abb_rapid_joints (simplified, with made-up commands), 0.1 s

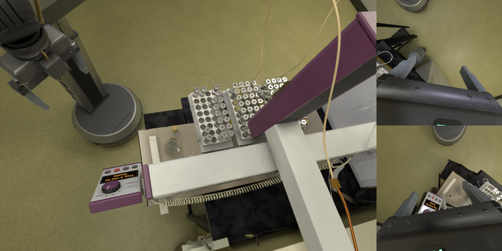R joints 143 31 -119 109 -77 42 161, 462 -255 1347, 0 0 -100, 0 100 0, 110. L joints -33 137 20 84 -71 40 113, 498 538 1287, 0 0 -100, 0 100 0, 110. Torso joints 884. Camera 794 -339 1769, -10 37 -92, 83 54 12
T_ROB_R: MoveAbsJ [143.1,31.3,-119.3,109.4,-77.4,41.9,160.9], v10, fine, tool0;
T_ROB_R: g_MoveTo 110.0;
T_ROB_L: MoveAbsJ [-32.7,136.9,19.8,84.1,-71.1,40.1,112.8], v10, fine, tool0;
T_ROB_L: g_MoveTo 110.0;
Set_torso [884.1];

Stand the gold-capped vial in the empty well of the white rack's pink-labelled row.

T_ROB_R: MoveAbsJ [143.3,31.5,-120.0,110.6,-75.2,40.7,159.7], v50, fine, tool0;
T_ROB_R: g_MoveTo 107.0;
